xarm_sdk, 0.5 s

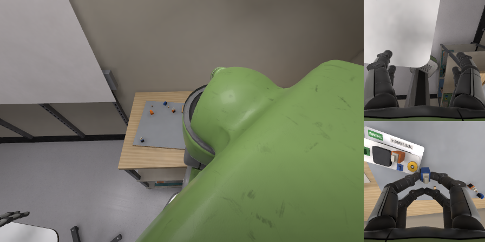R 210 -560 167, 2 0 -100, 88 47 2, 16, tips 18 -14 146, 18 17 146, -18 6 142, -18 -5 143. L 515 322 202, 0 0 -100, 52 -85 0, 126, tips 18 74 147, 18 -74 147, -18 -74 147, -18 74 147. Base. Head -56 55. Camera 73 -60 788, 32 -48 -82, -83 -56 0
right.set_servo_cartesian([210.1, -560.2, 167.0, 179.1, 0.3, 118.3])
right.set_gripper_position(105)
right.move_thumb(18.3, -14.4, 146.3)
right.move_index(18.4, 17.2, 146.3)
right.move_middle(-18.4, 5.5, 142.5)
right.move_ring(-18.4, -5.3, 142.5)
left.set_servo_cartesian([514.6, 322.2, 201.7, 179.8, -0.1, 31.3])
left.set_gripper_position(850)
left.move_thumb(18.4, 74.0, 146.6)
left.move_index(18.4, -74.1, 146.5)
left.move_middle(-18.4, -74.1, 146.5)
left.move_ring(-18.4, 74.1, 146.5)
base.move(0.0, 0.0, 0.0)
head.move(-56.1, 55.0)

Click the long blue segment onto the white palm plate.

right.set_servo_cartesian([140.6, -594.4, 160.2, 180.1, 0.1, 99.0])
right.set_gripper_position(6)
right.move_thumb(18.3, 2.4, 139.0)
right.move_index(18.4, -7.9, 135.2)
right.move_middle(-18.4, -7.3, 136.2)
right.move_ring(-18.4, 8.5, 135.5)
left.set_servo_cartesian([514.9, 321.6, 201.8, 179.9, -0.1, 31.3])
base.move(-0.1, -0.1, 0.0)
